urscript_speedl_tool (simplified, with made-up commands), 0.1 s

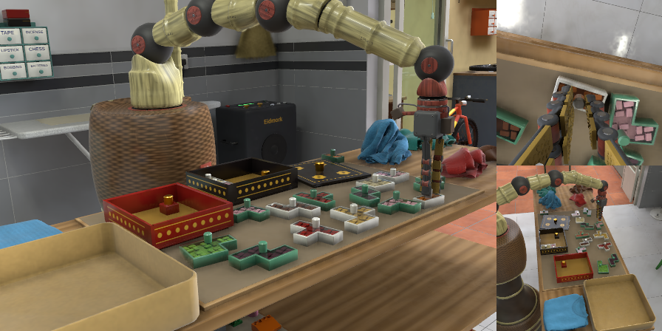R 404 343 1121, 0 100 0, -61 0 -80, 14. Base. Camera 398, -1 24 97, 100 4 0

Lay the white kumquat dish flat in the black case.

speedl(in_tool([0.002, 0.001, -0.024, 0.00, 0.00, 0.00]), a=5)
rq_move(255)
set_base([0.000, 0.000, 0.00])
